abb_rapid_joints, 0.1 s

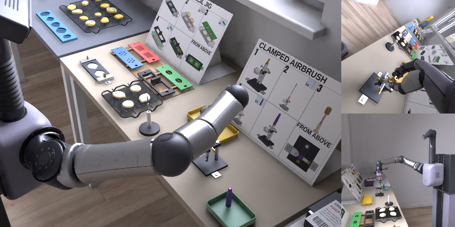R joints 128 57 47 84 -36 -64 -66, 514 -222 140, 0 -1 -100, 27 96 -2, 13, tips 12 26 104, 20 51 105, 5 53 106, -9 36 48. Torso joints 663. Base. Camera -240 -892 972, 53 59 -61, 74 -68 -1
MoveAbsJ [128.3,56.7,46.5,84.4,-36.4,-64.4,-65.8], vmax, fine, tool0;
g_MoveTo 13.5;
Set_thumb [12.0,25.9,104.2];
Set_index [20.3,51.1,104.9];
Set_middle [5.4,52.9,105.5];
Set_ring [-9.0,35.6,48.2];
Set_torso [663.4];
Set_base [0.0,0.0,0.0];

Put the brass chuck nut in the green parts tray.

MoveAbsJ [144.3,59.6,31.5,100.7,-52.1,-43.6,-25.5], vmax, fine, tool0;
g_MoveTo 15.7;
Set_thumb [12.1,25.1,104.1];
Set_index [20.4,53.8,104.9];
Set_middle [5.3,53.4,105.5];
Set_ring [-8.4,34.0,53.7];
Set_base [0.1,0.1,0.0];
